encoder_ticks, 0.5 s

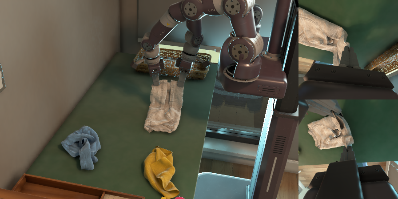R joints -36 51 -9 144 -1 -19 38, 310 -4 910, 17 13 -98, 0 -99 -13, 3. L joints -19 19 74 48 19 43 -155, 422 12 909, -11 -20 -97, 36 -92 15, 4. Torso joints 783. Base. Camera 116 1473 1744, 19 -83 -53, -97 -24 2
1634,2625,1949,3687,2038,1837,2476,3,1832,2261,2889,2596,2270,2536,285,4,783,0,0,2048

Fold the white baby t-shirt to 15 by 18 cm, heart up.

1539,2630,1934,3628,2094,1896,2516,0,1905,2224,2901,2635,2239,2549,266,0,783,0,0,2048
